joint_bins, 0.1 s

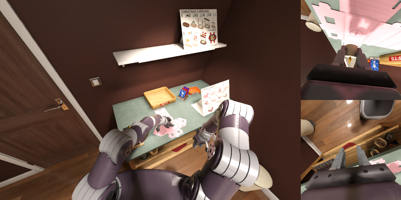R joints 27 25 42 98 -4 17 -32, 348 -342 101, -4 0 -100, -15 99 0, 36. L joints -28 56 60 17 73 25 -98, 558 -181 74, 32 -63 -71, 89 46 0, 35. Torso joints 801. Base. Camera 26 0 862, 73 2 -68, 2 -100 0

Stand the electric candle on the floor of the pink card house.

128 128 128 128 128 128 128 98 127 125 133 126 130 129 125 84 128 130 123 131
